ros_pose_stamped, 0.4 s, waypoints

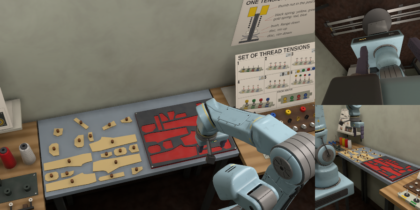R 321 70 286, 0 0 -100, 0 -100 0, 72. Base. Camera -252 468 1343, 59 -23 -78, -30 -95 5
pose: {position: {x: 0.3212, y: 0.0698, z: 0.2859}, orientation: {x: 1.000, y: 0.000, z: 0.000, w: 0.000}}
gripper: {position: 0.0720}
base: {forward: 0.0000, left: 0.0000, turn_left: 0.000}

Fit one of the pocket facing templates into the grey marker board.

pose: {position: {x: 0.3260, y: 0.0771, z: 0.2779}, orientation: {x: 1.000, y: -0.013, z: 0.000, w: 0.000}}
gripper: {position: 0.0285}
